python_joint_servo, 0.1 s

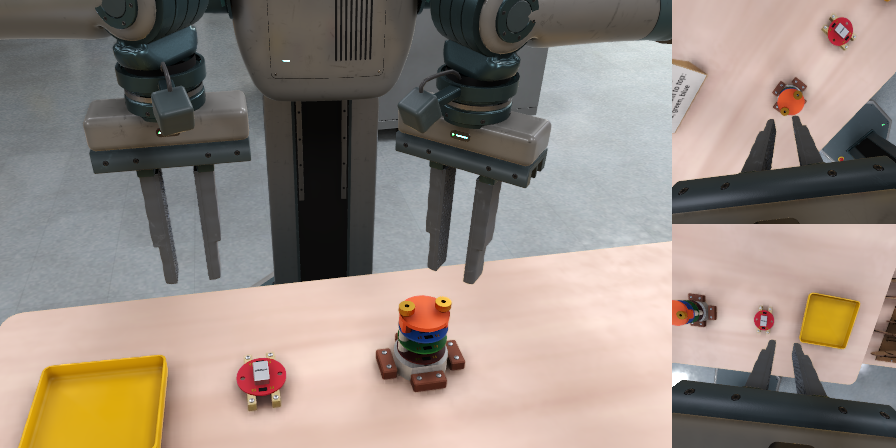R joints 99 32 -87 90 -82 98 -126, 649 -167 155, 0 1 -100, 9 -100 -1, 29. L joints 98 25 -88 91 -83 96 -152, 637 96 133, 0 0 -100, -63 -78 0, 29. Torso joints 587. Camera 1161 -69 532, -83 7 -55, 8 100 0
right.servo_j([1.736, 0.556, -1.516, 1.577, -1.430, 1.704, -2.196])
right.gripper.move(0.029)
left.servo_j([1.714, 0.433, -1.533, 1.588, -1.446, 1.667, -2.658])
left.gripper.move(0.029)
torso.move(0.587)

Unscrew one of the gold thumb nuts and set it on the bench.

left.servo_j([1.710, 0.430, -1.535, 1.585, -1.450, 1.663, -2.658])
